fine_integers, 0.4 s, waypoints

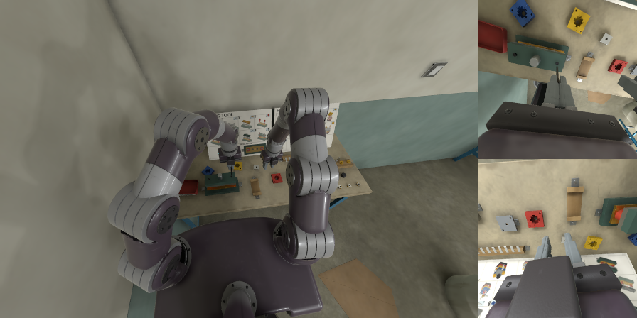R 437 -227 172, 0 1 -100, -13 99 1, 30. L 427 -29 233, 0 0 -100, 2 -100 0, 4. Camera 15 -11 890, 56 -8 -82, -14 -99 0
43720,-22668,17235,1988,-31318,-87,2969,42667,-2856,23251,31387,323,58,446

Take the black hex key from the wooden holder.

43713,-22660,17243,1990,-31318,-84,2969,42662,-2820,22787,31404,-261,112,0
